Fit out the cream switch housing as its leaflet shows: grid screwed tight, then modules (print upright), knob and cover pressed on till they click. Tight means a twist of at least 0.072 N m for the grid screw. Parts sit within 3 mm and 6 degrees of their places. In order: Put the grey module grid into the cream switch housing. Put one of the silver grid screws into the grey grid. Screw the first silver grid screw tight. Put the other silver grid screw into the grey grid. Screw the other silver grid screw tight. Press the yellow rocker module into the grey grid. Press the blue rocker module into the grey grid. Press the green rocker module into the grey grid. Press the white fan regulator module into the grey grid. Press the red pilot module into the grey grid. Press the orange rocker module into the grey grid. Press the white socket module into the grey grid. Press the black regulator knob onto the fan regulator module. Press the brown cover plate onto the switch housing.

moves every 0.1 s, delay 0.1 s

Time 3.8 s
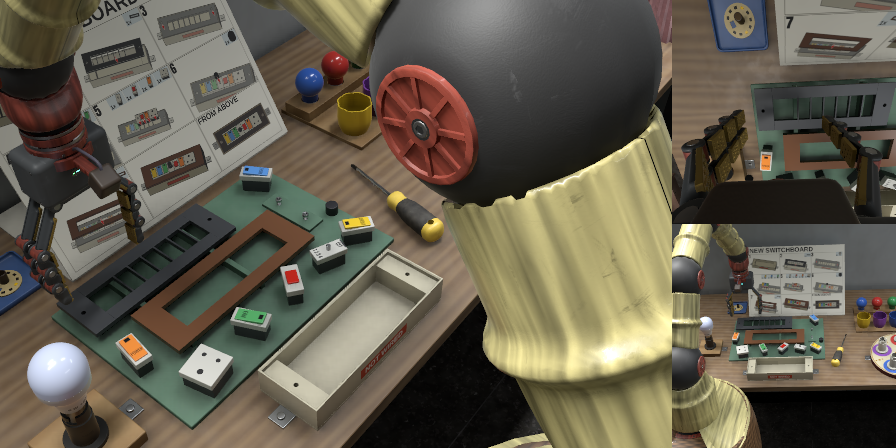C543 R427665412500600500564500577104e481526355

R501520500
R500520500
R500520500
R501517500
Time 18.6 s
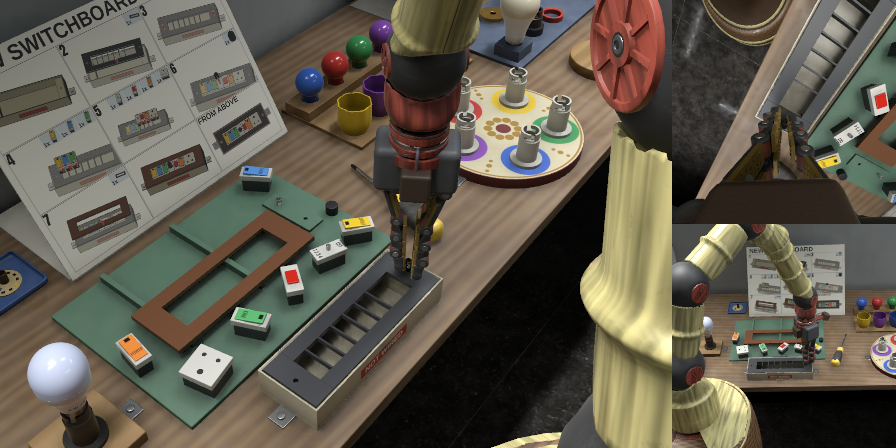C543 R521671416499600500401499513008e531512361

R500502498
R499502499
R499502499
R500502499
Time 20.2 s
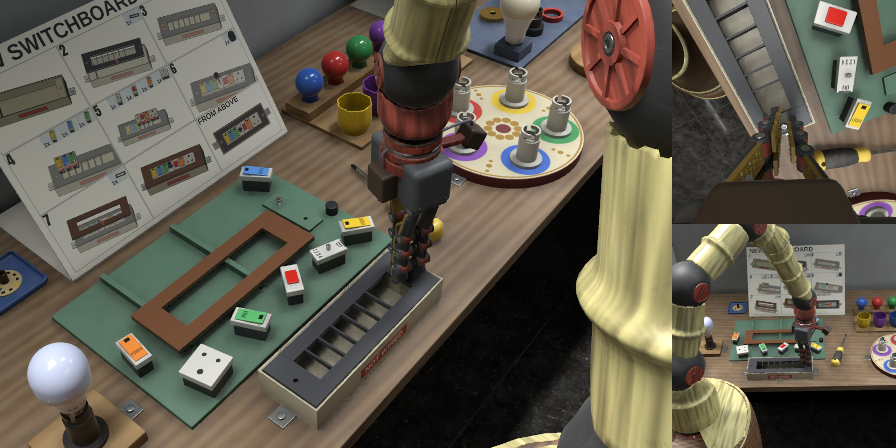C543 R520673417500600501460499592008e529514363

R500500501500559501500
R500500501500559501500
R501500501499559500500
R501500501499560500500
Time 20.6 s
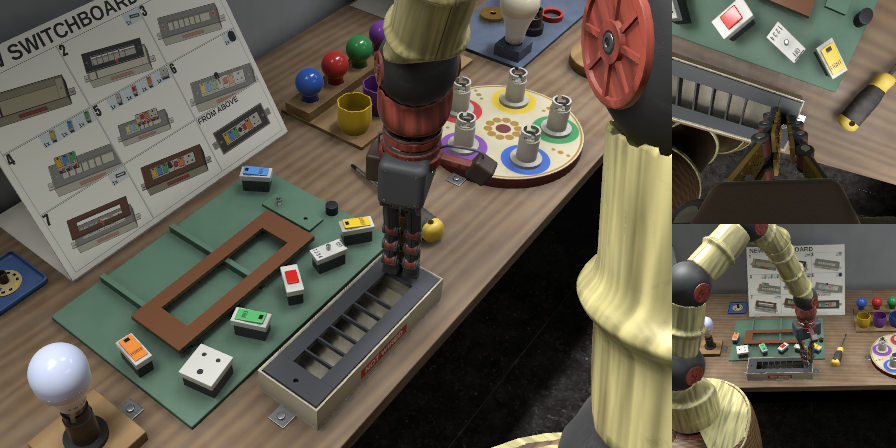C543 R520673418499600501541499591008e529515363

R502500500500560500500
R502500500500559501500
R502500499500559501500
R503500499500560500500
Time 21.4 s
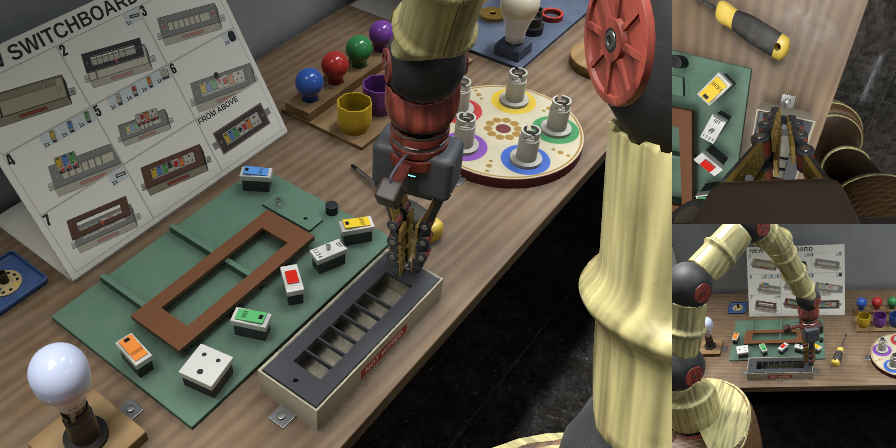C543 R522673419500600501586500450008e531515364

R502500496500560501500
R501500496500560501500
R500500496500560500500
R500500496500559500500
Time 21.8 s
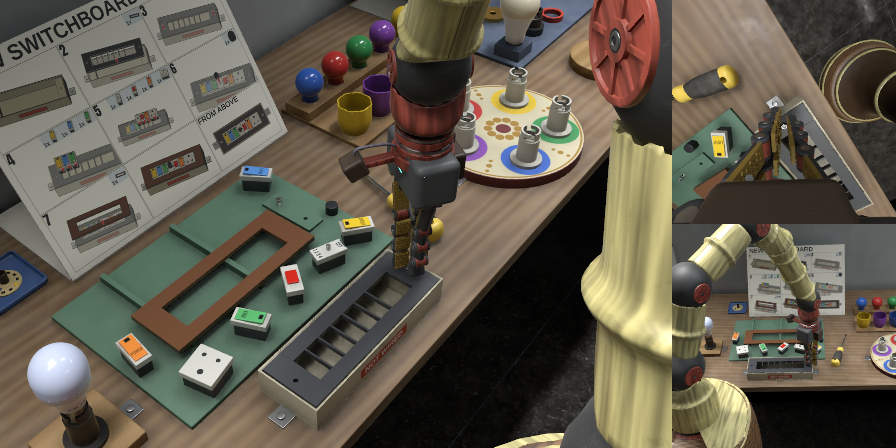C543 R523673418499600501520501402008e531515364

R499500496500559500500
R499500496500560501500
R498500496500558501500
R498500497500551500500
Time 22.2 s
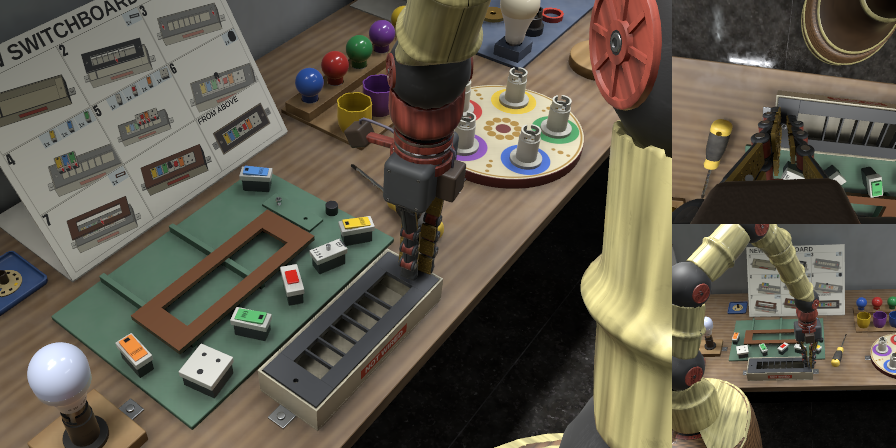C543 R523673417499600501441500420008e531514363

R498500498499541500507
R499499498500525500500
hold
hold
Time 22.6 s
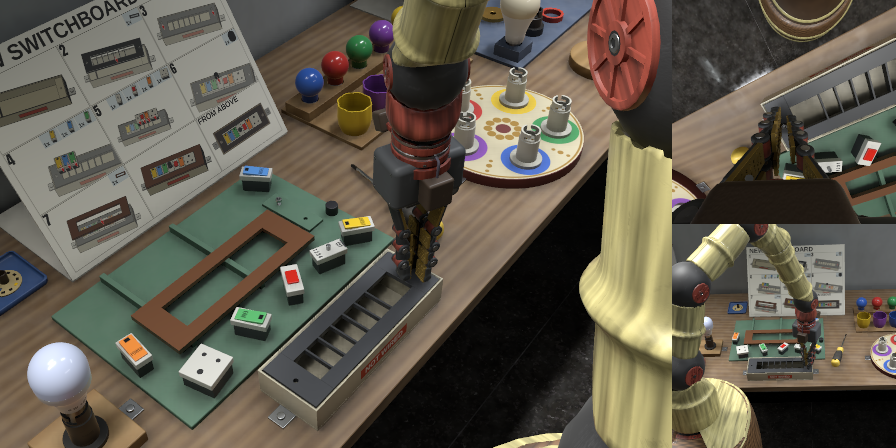C543 R522673416500600501410500456008e531514363

hold
hold
R500499499500496501500
R501498500500476500500
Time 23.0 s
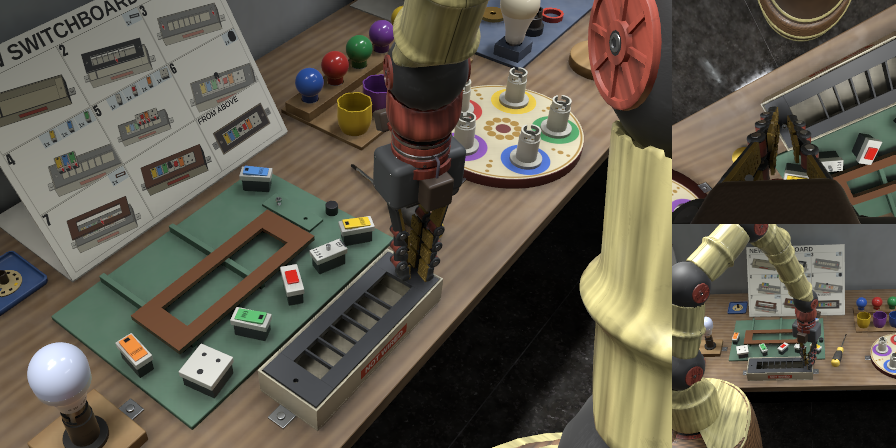C543 R522673416500600501410500456014e531514363

R502497500500453500500
R501497501500440500500
R501497502500438500500
R501498503501438500500
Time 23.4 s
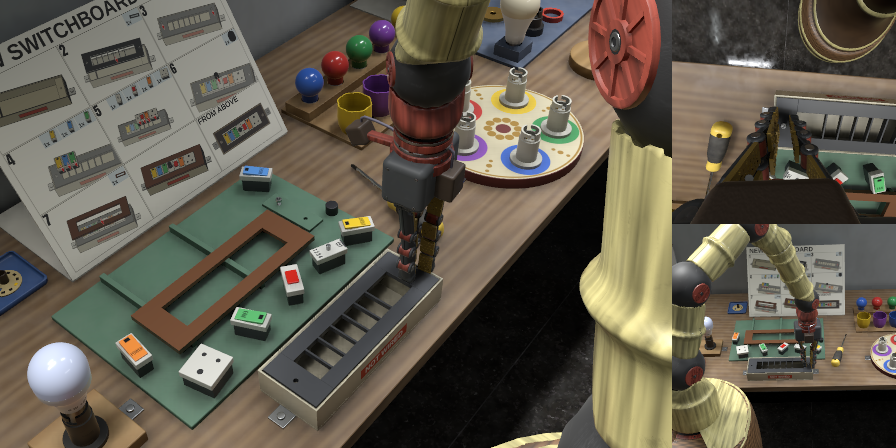C543 R522673417499600500456500410015e531514363

R501498502501438500500
R500498501500438500500
R499498502500438500500
R498498502500438500500
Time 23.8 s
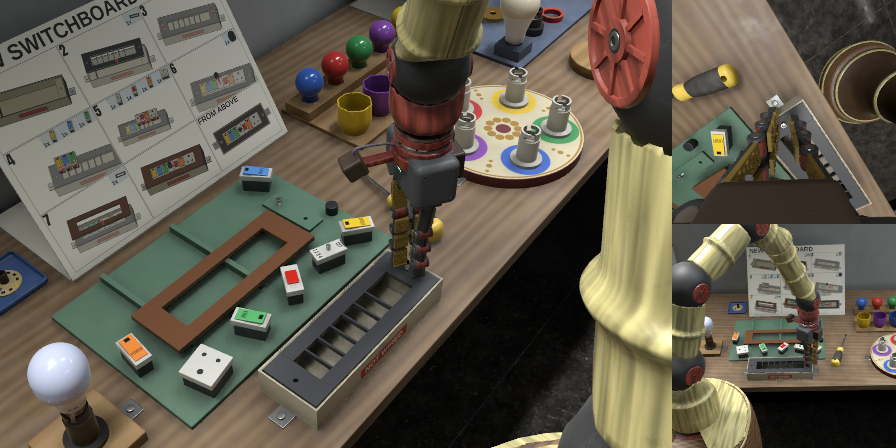C543 R523673418499600500541501409015e531515363

R498498501501438500500
R497498501501438500500
R497499500501438500500
R497499499500438500500
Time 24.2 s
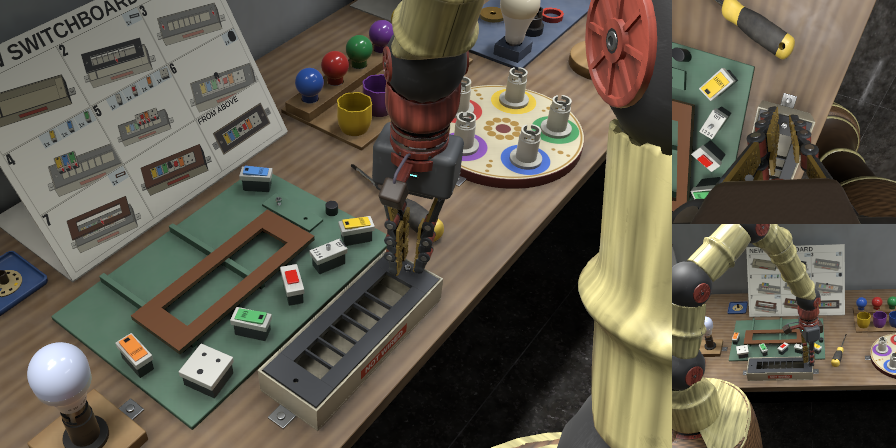C543 R521673419499600501597501474015e531515363

R497498498500439500500
R497498498501439500500
R497498497501438500500
R497498496500438500500
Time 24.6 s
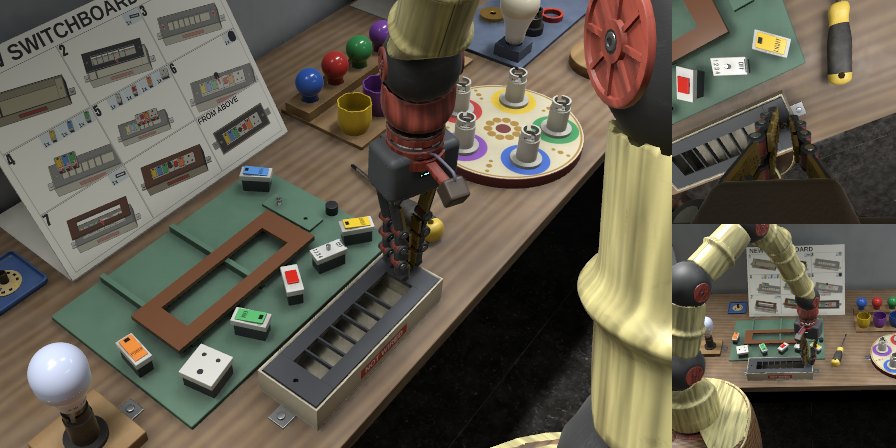C543 R520673419499600501582500558015e530515363

R498498496500438500500
R499499496501438500500
R500499495501438500500
R501498495501438500500
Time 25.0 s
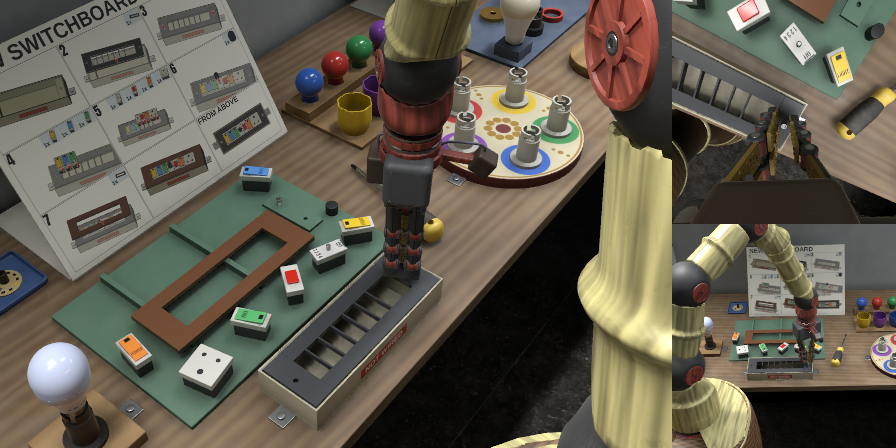C543 R519673418499600501507499600015e530515363

R501498495500438500500
R502498496500438500500
R502499496501440500500
R502499497501450500500
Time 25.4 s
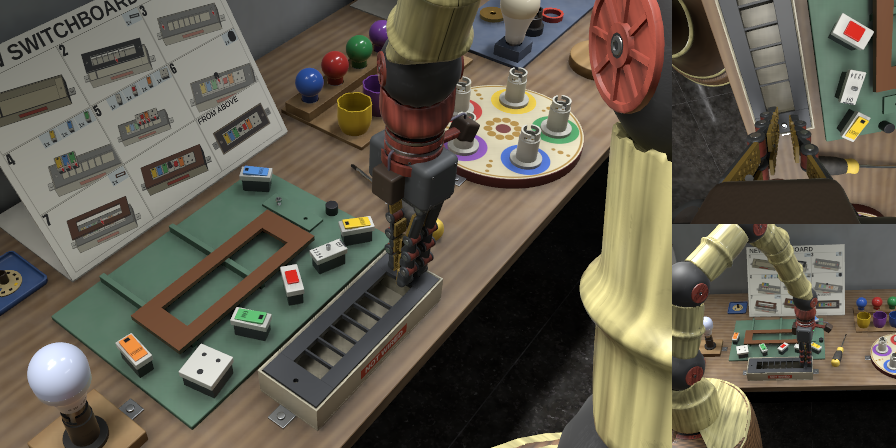C543 R520673417499600500427499569015e530515362

R502499497500462500500
R501498499500476500500
R501498499500485500492
R501498499501490500500
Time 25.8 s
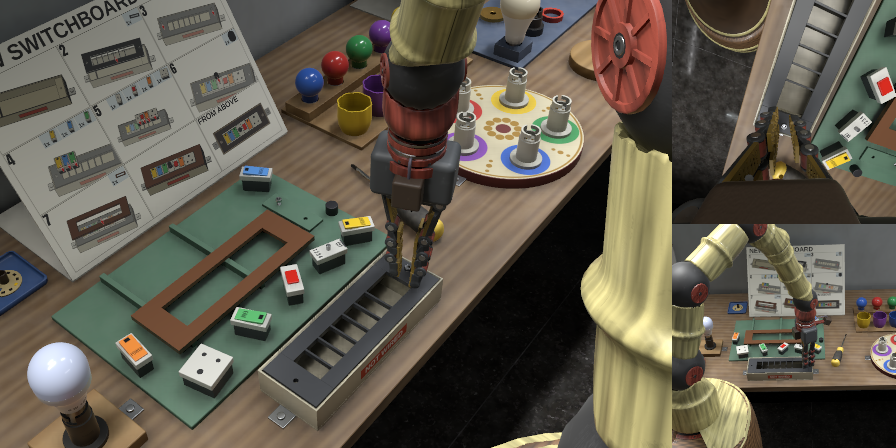C543 R521673416499600500404499527015e530515362

R501498498501492500500
R500498498500495500500
hold
hold
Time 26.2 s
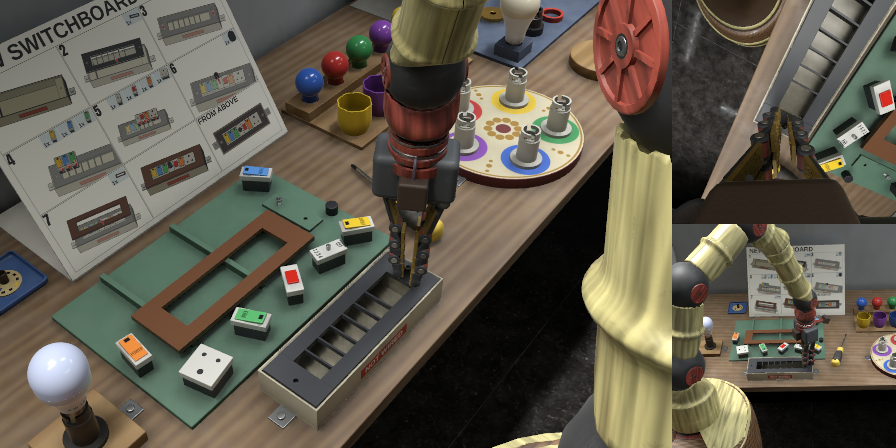C543 R521673416499600500401499517008e531514362

hold
R500498499501500500497
hold
R500498499500500500500
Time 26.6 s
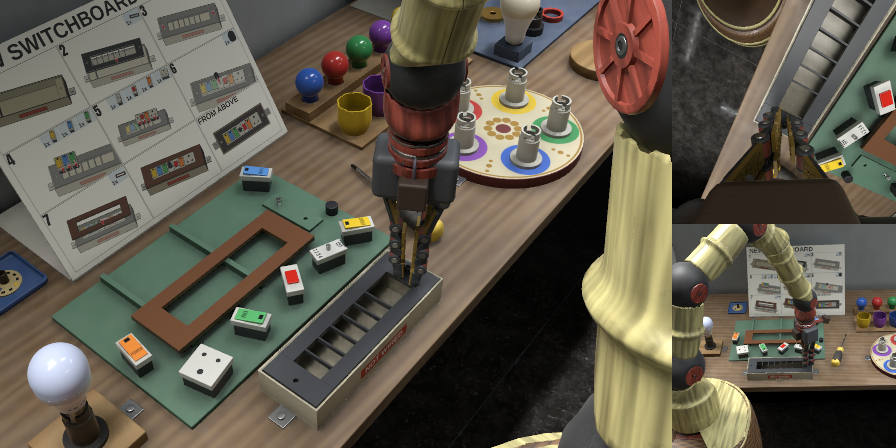C543 R521673416499600501401499517007e530514362

hold
hold
R499498500500523500500
R497498500500546500500
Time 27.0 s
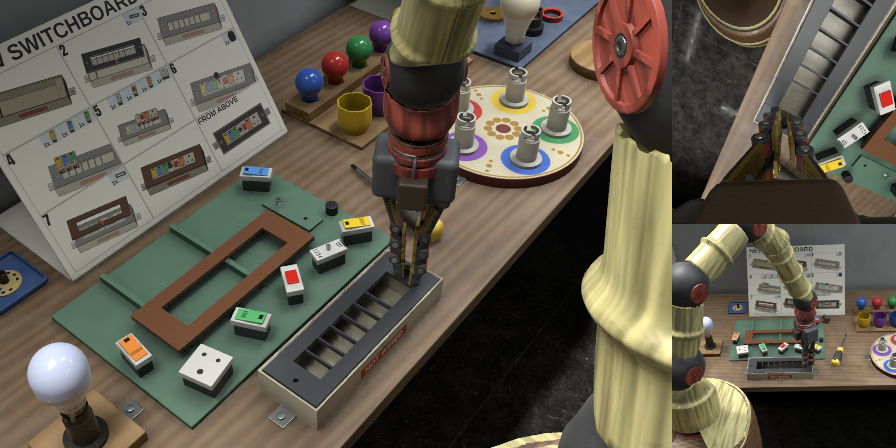C543 R521673416499600500402499519007e530514362

R497498501500558500500
R497498501500558500500
R498498502500558500500
R499498502500558500500
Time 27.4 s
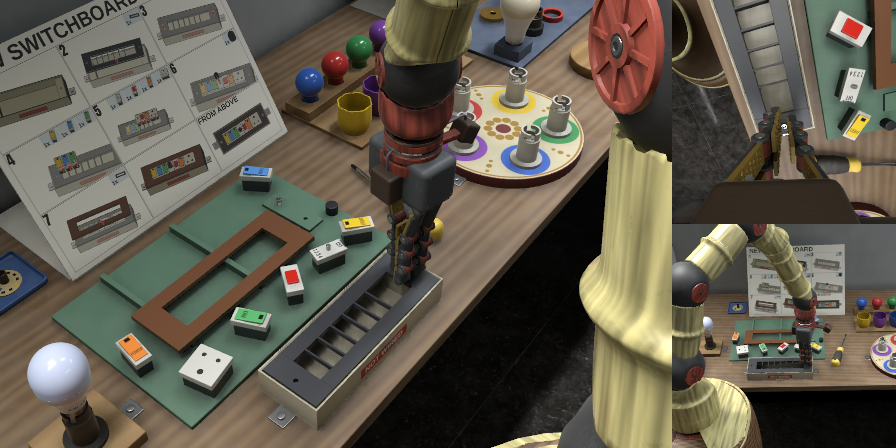C543 R520673417500600500446499584007e530515362

R499498502500559500500
R500498502500559500500
R501498502500558500500
R502498502500558500500
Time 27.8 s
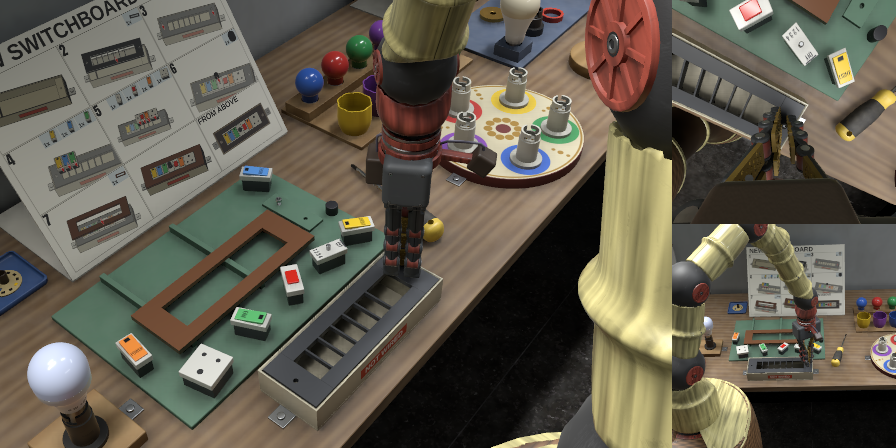C543 R519673418500600500526500597007e530515363

R502498502500558500500
R503498501500558500500
R503498500500558500500
R503498500500558500500
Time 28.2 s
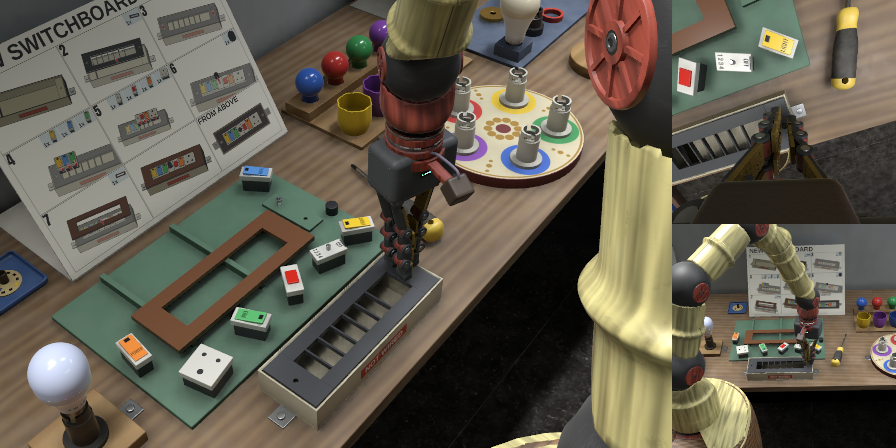C543 R520673419499600500589501546007e530516363

R503498499500558500500
R503498498500558500500
R503498498500559500500
R503498497500559500500
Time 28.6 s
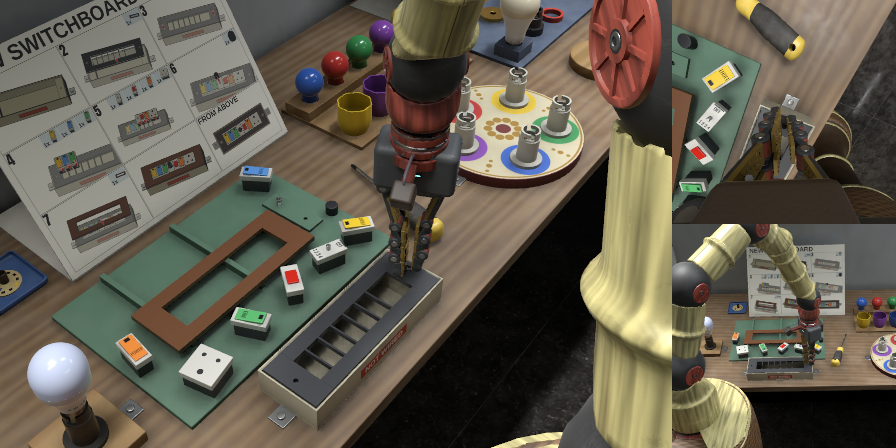C543 R522673419499600501594501466007e531515363

R502498497499558500500
R502498496499558500500
R501498496500558500500
R500498495500558500500
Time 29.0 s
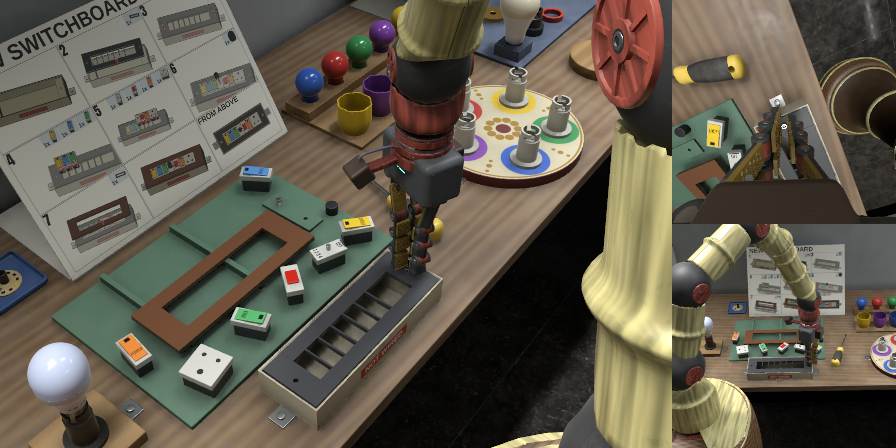C543 R523673418499600500538501407007e531515363

R500498495500558500500
R499498496499559500500
R498498496499559500500
R498498496500557500500
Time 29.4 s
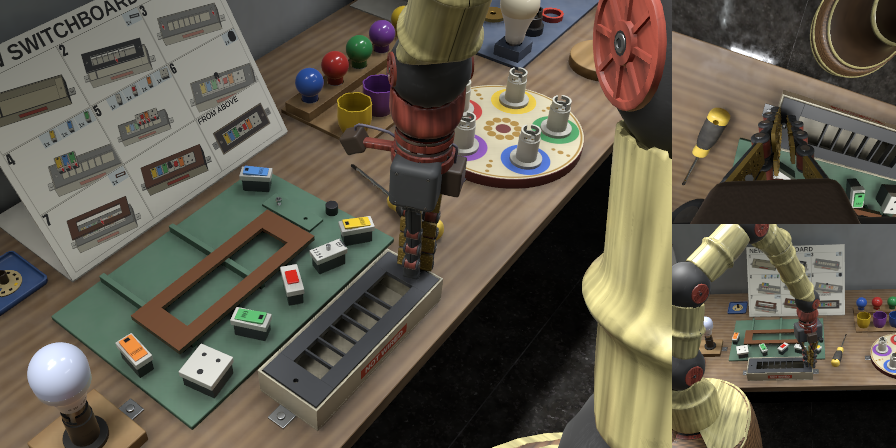C543 R523673417500600500457500410007e531515362

R498498497500550500500
R498498498500540501507
R499498498500523501500
R499498499500509500500
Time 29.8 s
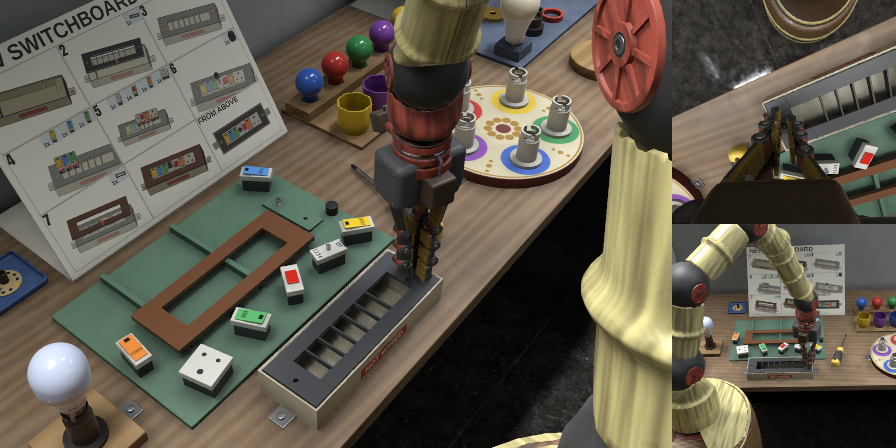C543 R522673416499600501411500455007e531515362

hold
hold
R500498498
R501498498500495500500
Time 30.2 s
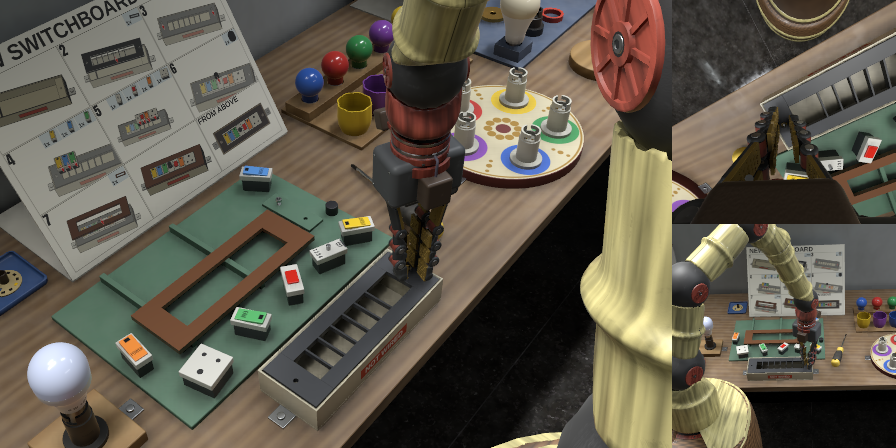C543 R522673416500600500409500458015e531515362

R501498499500475500500
R502499501501453500500
R502499502501441500500
R502498502500438500500
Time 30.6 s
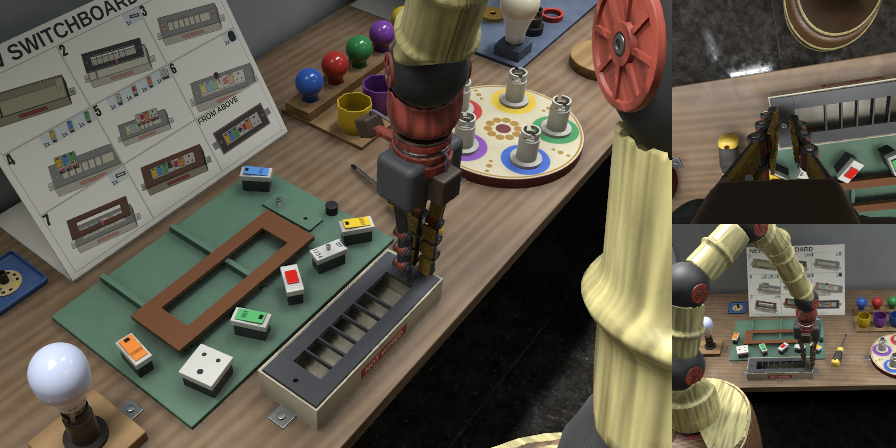C543 R522673417500600501436500423015e531515362

R501498502500438500500
R500498502500438500500
R500499502500438500500
R499498502501438500500
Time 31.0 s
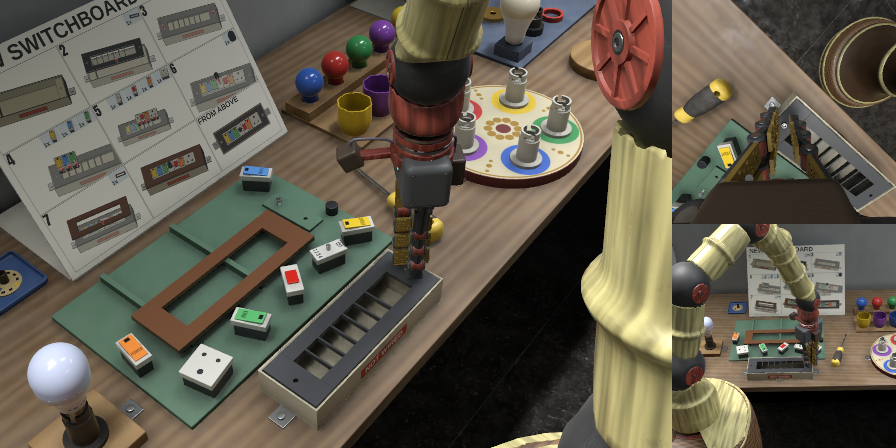C543 R523673418500600500519500402015e531515363

R498498501501438500500
R498498501500438500500
R497498501500438500500
R497499500500438500500
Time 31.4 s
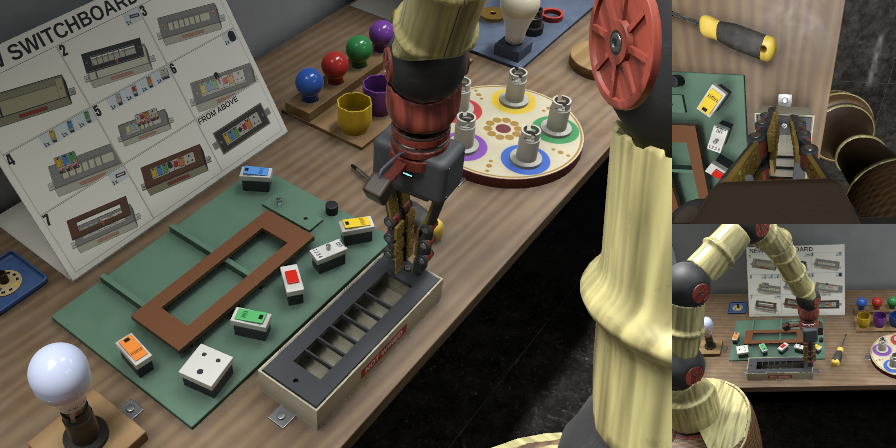C543 R522673419500600500588501453015e531515363

R497498499501438500500
R497498498501438500500
R497498498500438500500
R497499497500438500500
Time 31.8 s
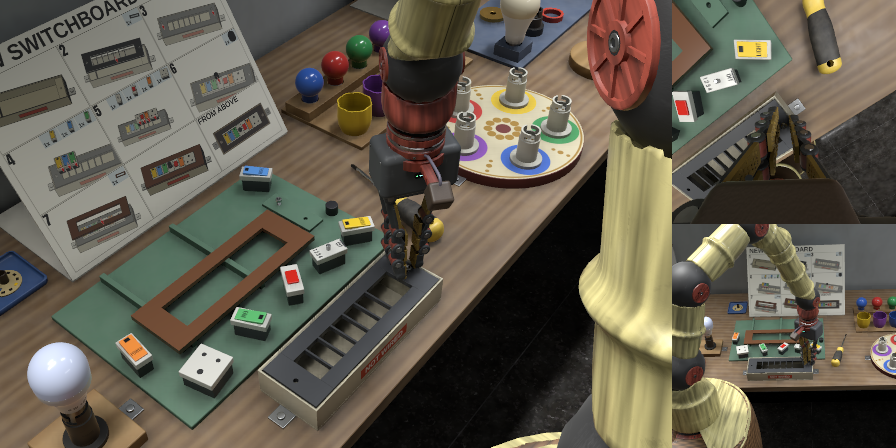C543 R521673419499600501592500538015e530515363

R497498497500438500500
R498498496501438500500
R499498495501438500500
R500499494501438500500
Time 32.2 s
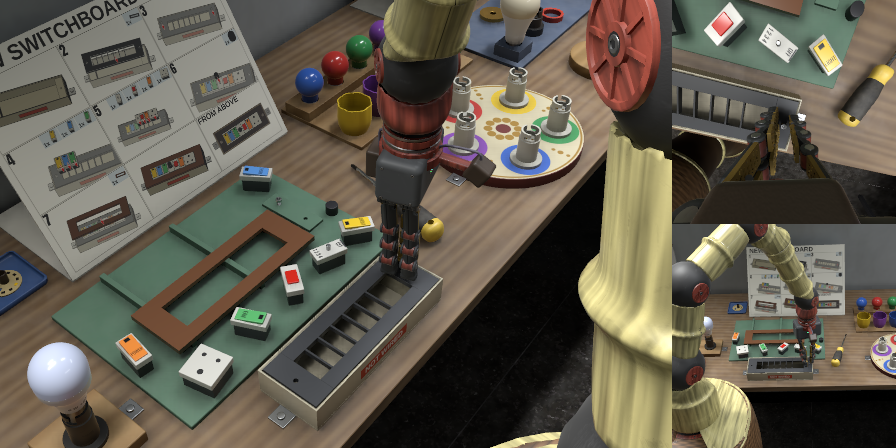C543 R519673418499600501529500596015e530515363

R501498495500438500500
R501498496500438500500
R502498497501438500500
R502499496501440500500
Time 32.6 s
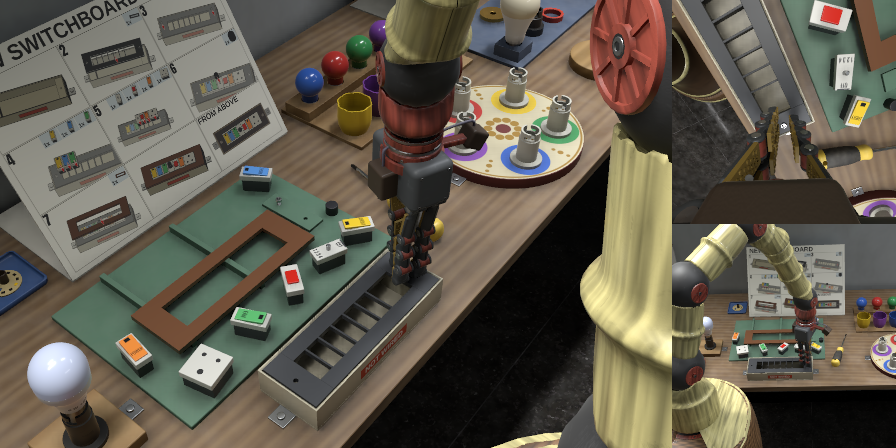C543 R520673417499600500444499583015e530515362

R502499496500450500500
R502498498500462500500
R502498499500476500500
R501498499501486500493
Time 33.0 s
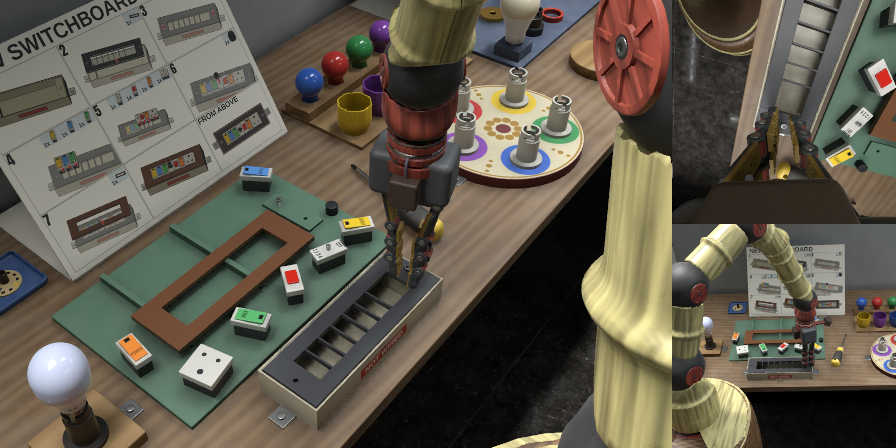C543 R521673416499600500405499532015e530515362

R500499498501490500500
R500498498500492500500
R500498499500495500500
hold
